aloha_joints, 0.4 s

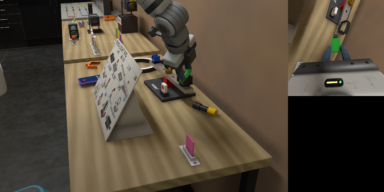R joints 35 54 82 50 42 -4, 676 -298 892, 46 30 -84, 80 27 54, 32. Torso joints 543. Base. Camera 150 -961 1220, 44 78 -44, 87 -50 -2
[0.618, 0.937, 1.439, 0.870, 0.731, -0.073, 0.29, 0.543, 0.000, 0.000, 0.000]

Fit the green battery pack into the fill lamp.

[0.537, 0.853, 1.489, 0.711, 0.633, -0.162, 0.00, 0.543, 0.000, 0.000, 0.000]
